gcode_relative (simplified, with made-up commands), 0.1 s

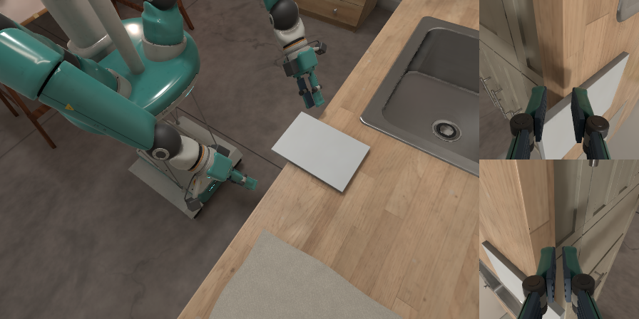R 632 -138 917, 62 33 -72, -75 -4 -66, 6. L 645 159 936, 67 -30 -68, 70 -6 71, 24. Camera 781 -311 1481, -33 34 -88, 81 59 -7

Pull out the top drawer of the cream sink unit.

T1 G91 G1 X-1.6 Y-13.9 Z-10.7 A0.7 B-2.3 C0.9 S36.3
T2 G91 G1 X-4.3 Y-0.1 Z-1.3 A-0.9 B-2.4 C-1.5 S58.7
